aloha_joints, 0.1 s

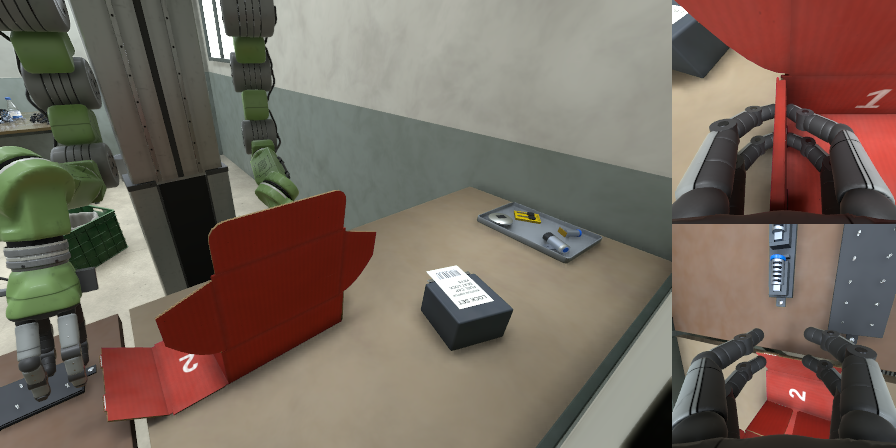R joints 10 -29 44 95 139 108 -46, 455 -293 102, 34 -17 -93, -94 -3 -34, 44, tips 18 -30 147, 18 30 146, -18 30 147, -18 -30 146. L joints -19 -35 35 87 145 48 -75, 503 120 44, 76 1 -64, -2 -100 -4, 3, tips 19 7 145, 18 -12 145, -18 -11 144, -18 9 143. Torso joints 825. Base. Camera 887 -160 488, -69 53 -50, 61 80 1
[-0.329, -0.607, 0.609, 1.524, 2.523, 0.845, -1.315, 0.03, 0.019, 0.007, 0.145, 0.018, -0.012, 0.145, -0.018, -0.011, 0.144, -0.018, 0.009, 0.143, 0.178, -0.511, 0.775, 1.665, 2.432, 1.889, -0.807, 0.35, 0.018, -0.030, 0.147, 0.018, 0.030, 0.146, -0.018, 0.030, 0.147, -0.018, -0.030, 0.146, 0.825, 0.000, 0.000, 0.000]

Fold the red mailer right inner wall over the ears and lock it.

[-0.324, -0.604, 0.583, 1.517, 2.515, 0.785, -1.274, 0.00, 0.019, -0.013, 0.133, 0.018, 0.016, 0.128, -0.018, 0.016, 0.129, -0.018, -0.014, 0.129, 0.174, -0.509, 0.777, 1.663, 2.428, 1.893, -0.805, 0.35, 0.018, -0.030, 0.147, 0.018, 0.030, 0.146, -0.018, 0.030, 0.146, -0.018, -0.030, 0.146, 0.825, 0.000, 0.000, 0.000]
